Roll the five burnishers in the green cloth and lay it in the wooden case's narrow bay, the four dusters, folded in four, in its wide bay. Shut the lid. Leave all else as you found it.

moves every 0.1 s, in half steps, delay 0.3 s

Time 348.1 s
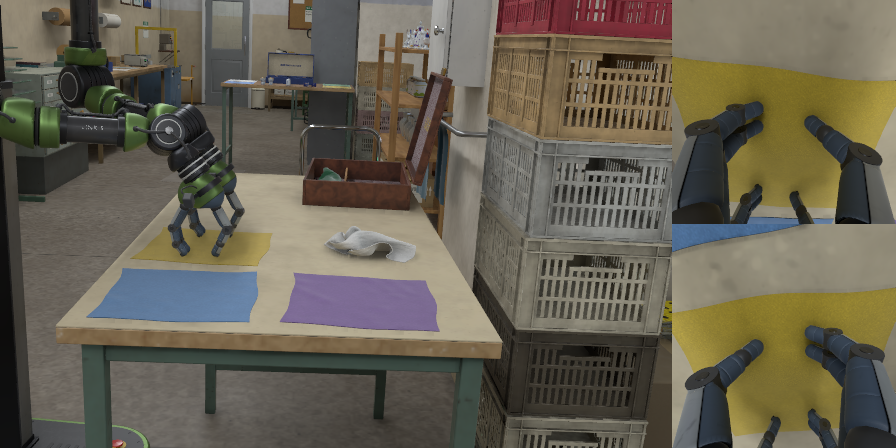C514 R435606603499600500400499506045t500468645i512531647m488531646e339535577 L437606640499600500600501496045t500532645i512469647m488470647e352535692

Rm500500501 Lm500499500
Ri500501500
Lt500502500
hold
R498504501500500500500
Ri500499500 Li500499500m500498500
Rt500505500i500495500m500494500 Lt500496501i500505500m500505500
Lt500496500
Ri500495500 Lt500496500
Rt500506500i500495500m500494500 L498504501t500495500i500505500m500505500
R497506499t500506500i500495500m500494500 Lt500495500i500505500m500505500
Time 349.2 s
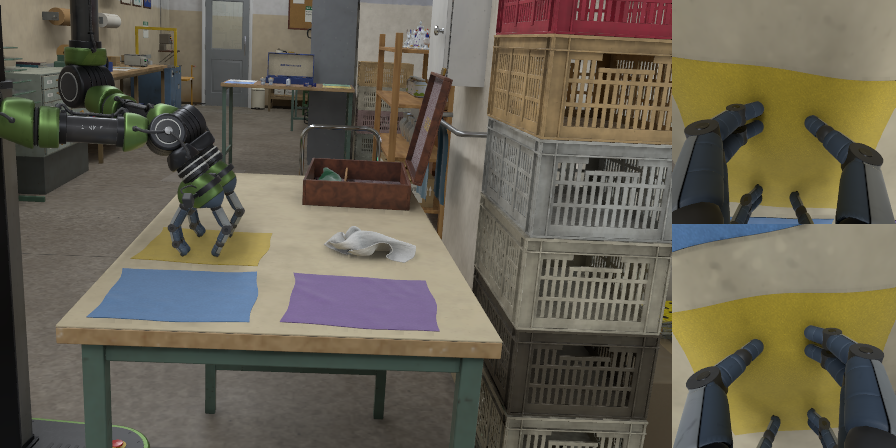C514 R436606603499600500400499506041t500470646i512528647m488528647e338535577 L437606640499600500600501496041t500531646i512472647m488472647e352535692

Rt500506500i500495500 Li500505500m500505500
Rt500506500i500495500m500495500 Lt500495500i500505500m500505500
Rt500506500i500495500m500495500 L498506501i500505500m500505500
Rt500506500i500495500m500495500 Lt500496500i500505500m500505500
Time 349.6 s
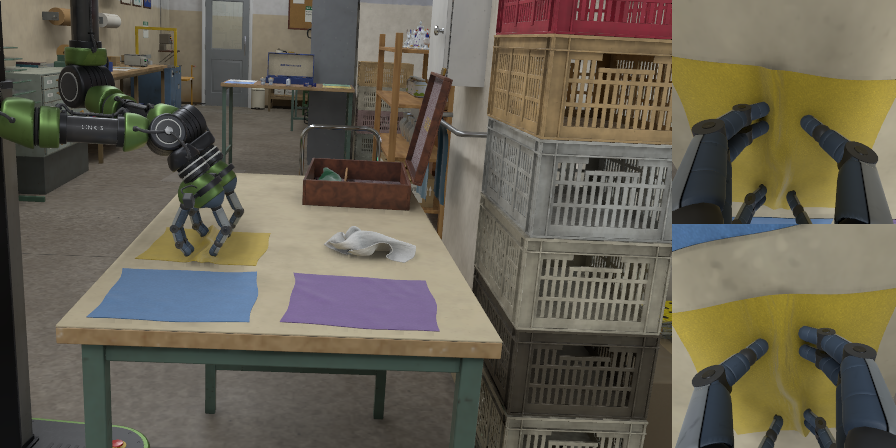C514 R436606604499600500400499506030t500475646i512523647m488522647e338535577 L437606640499600500600501496032t500526645i512477647m488478647e352535692

Rt500506500i500495500m500495500 L496504501t500496500i500505500m500505500
Rt500506500i500495500m500495500 L496504501t500496500i500505500m500505500
Rt500506499i500495500m500495500 Lt500496500i500505500m500505500
Rt500506499i500495500m500495500 Lt500496500i500505500m500505500
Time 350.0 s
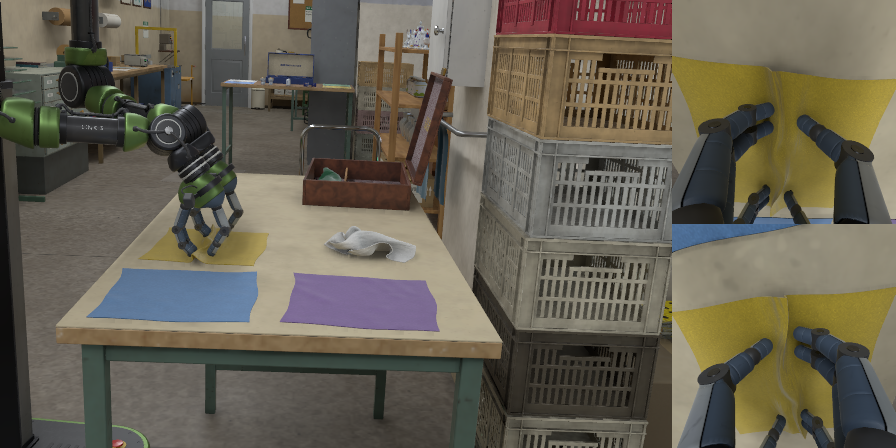C514 R436606604500600500400500506020t500480646i512517647m488517647e338535577 L437606640499600500600501496022t500522645i512482647m488483647e352535692

Rt500506500i500495500m500495500 Lt500496500i500505500m500505500
R496504499t500505500i500495500m500495500 Lt500496500i500505500m500505500
Rt500505500i500495500m500495500 Lt500496500i500505500m500505500
R496506499t500506500i500495500m500495500 Lt500496500i500505500m500505500
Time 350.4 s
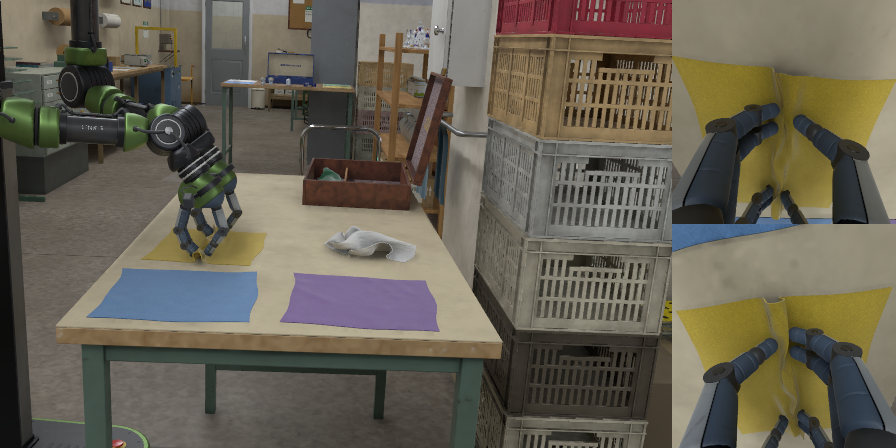C514 R436606604499600500400499506009t500486645i512512646m488512646e338535577 L437606640499600500600501496013t500518645i512488646m488488646e352535692

Ri500495500m500495500 Lt500496500i500505500m500505500
Rt500506500i500494500m500495500 Lt500496500i500505500m500505500
Rt500502499i500498499m500494499 Lt500496500i500505500m500505500
Rm500493499 Lt500501500i500506500m500506500
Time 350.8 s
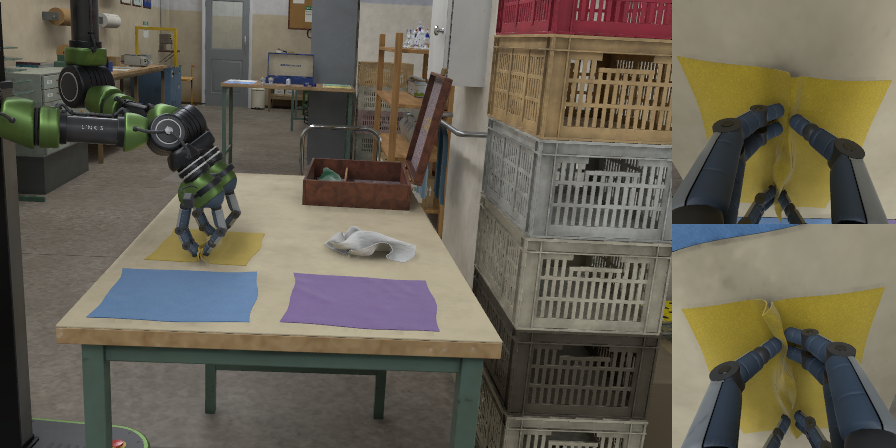C514 R436606604499600500400499506001t500490646i512509647m488508647e338535577 L437606640499600500600501496004t500514645i512493647m488493647e352535692

Rt500506497i500495498m500496498 Lt500498499i500502499m500502499
R497506499t500510496i500492497m500495497 Lt500494498i500505498m500505498
Rt500512496i500491497m500494497 Lt500490497i500506497m500506497
Lt500490497i500507497m500507497
R497506499 L498504501
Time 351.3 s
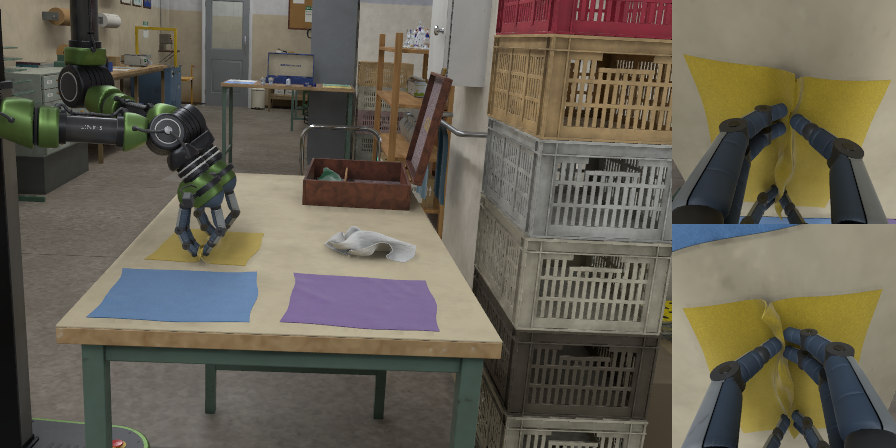C514 R436606604499600500400499506000t500490646i512507647m488505647e338535577 L437606640499600500600501496002t500515646i512495647m488496647e352535692

Rt500510496
hold
hold
hold
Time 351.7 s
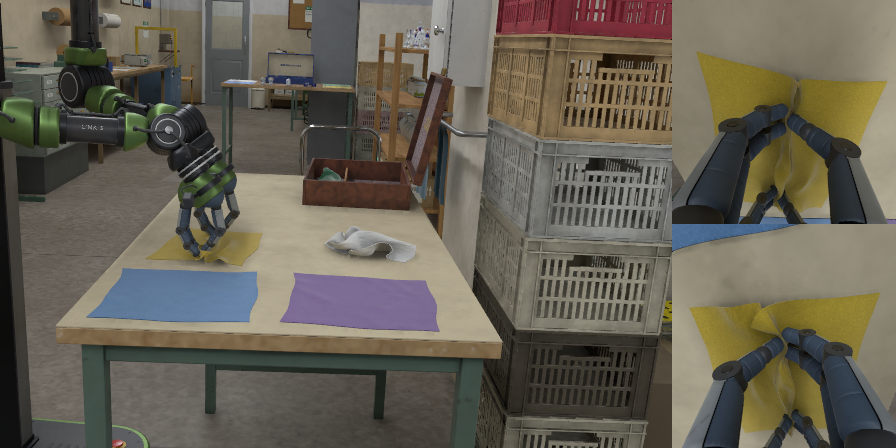C514 R436606604499600500400499506000t500491646i512506647m488506647e338535577 L437606640499600500600501496000t500512645i512496647m488497647e352535692

R497498499t500513494i500490496m500490496 L498496501t500490496i500509496m500509496
R497490499t500515493i500489495m500489495 L498488501t500488495i500510495m500510495
R497480499 L498476501
R497470499 L498466501
R496462499 L498462501
R496462499 L496462501
R497466499 L498466501
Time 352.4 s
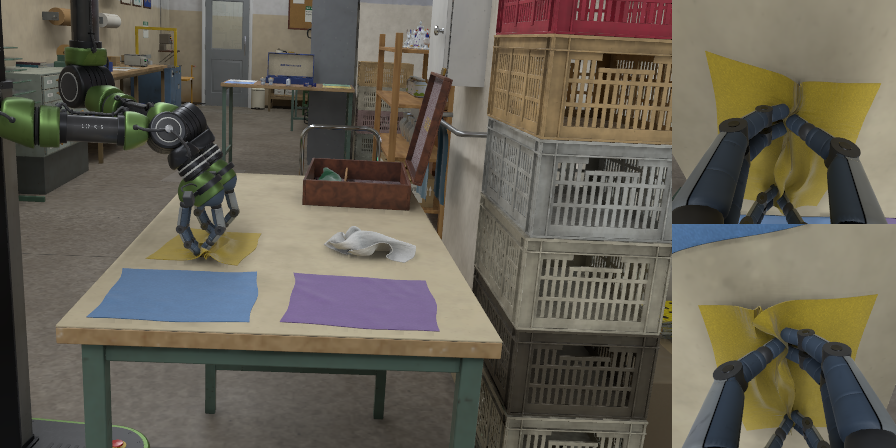C514 R436604604499600500400499506000t500493645i512505646m488506647e338535577 L437604640499600500600501496000t500511645i512497646m488497646e351535692

R498472501 L498472501
R499482498 L500482500
hold
hold
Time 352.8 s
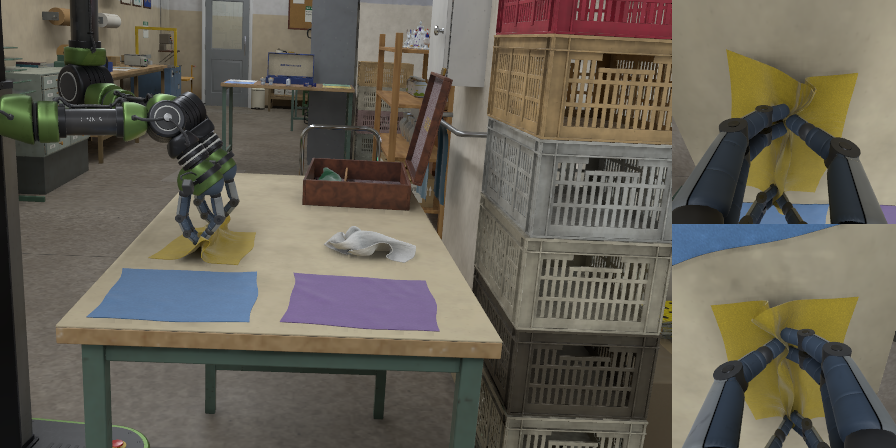C514 R435598604499600500400499506000t500493645i512505646m488506647e337535576 L437598640499600500600501496000t500511645i512497646m488497646e351535693

R498498501
hold
hold
R496490499 L496490501
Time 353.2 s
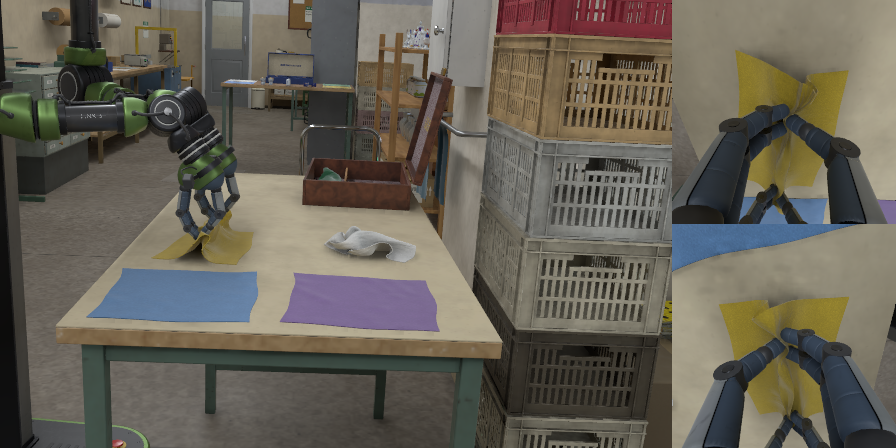C514 R436597603499600500400499506000t500493645i512505646m488506647e337535576 L437596640499600500600501496000t500511645i512497646m488497646e351535693

R494480500 L494482502
R492470501 L492470501
R490462501 L492462501
R490456501 L489456499
R488450502 L489450499
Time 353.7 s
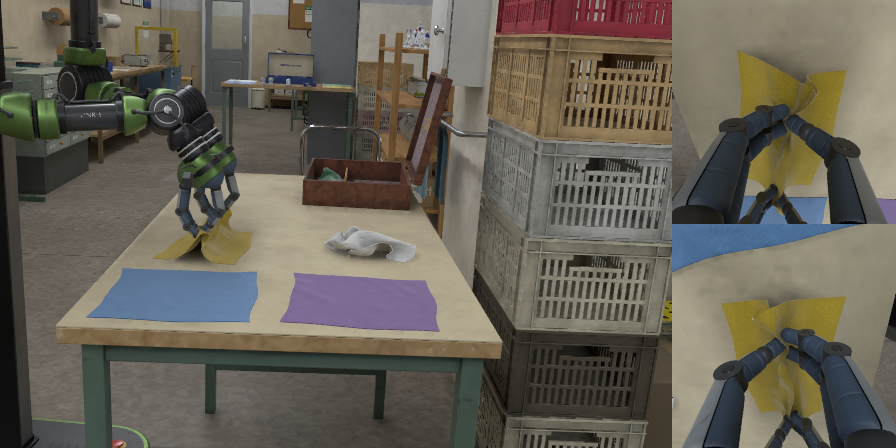C514 R435595603499600500400499506000t500493645i512505646m488506647e336535576 L437595640499600500600501496000t500511645i512497646m488497646e350535693

R488448502 L487450500
R488448502 L487448500
R488450502 L489452499
R488454502 L489454499
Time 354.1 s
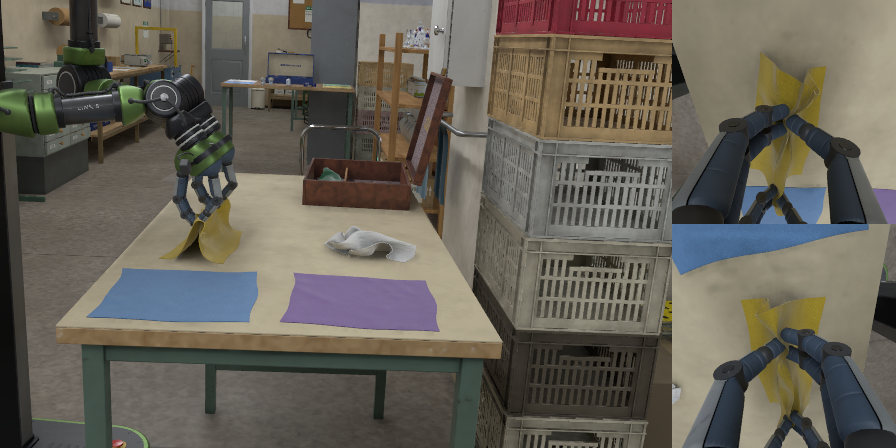C514 R434588604499600500400499506000t500493645i512505646m488506647e335534575 L435588640499600500600501496000t500511645i512497646m488497646e350535694

R490462501m500489495 L491462499
R492470501 L491470499
R494480500 L494480500
hold
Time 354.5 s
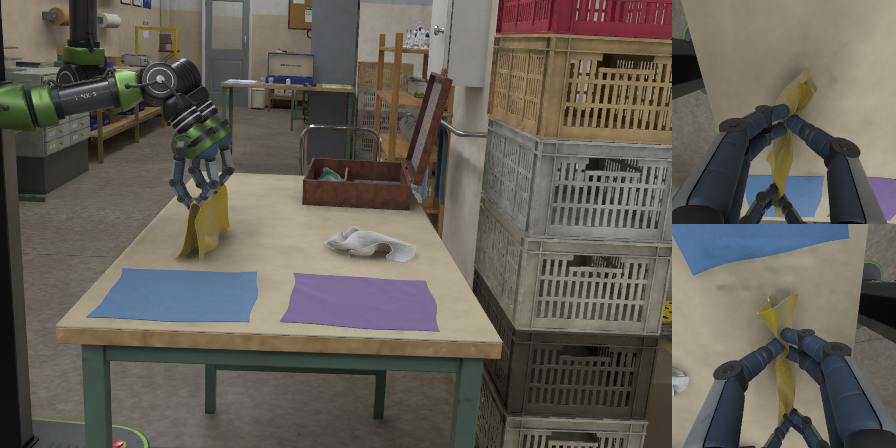C514 R432580604499600500400499506000t500493645i512505646m488506647e335534575 L434580640499600500600501496000t500511645i512497646m488497646e349535694

hold
hold
hold
hold
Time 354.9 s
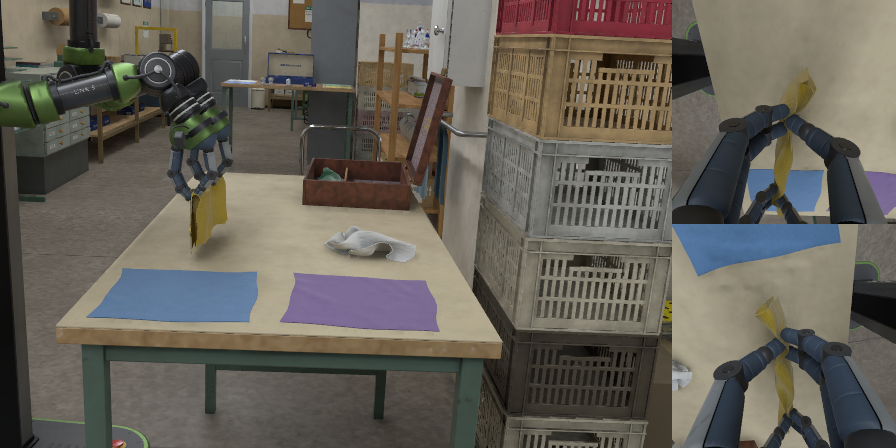C514 R431577604499600500400499506000t500493645i512505646m488505647e335534575 L433577640499600500600501496000t500511645i512497646m488497646e349535694

hold
hold
hold
hold
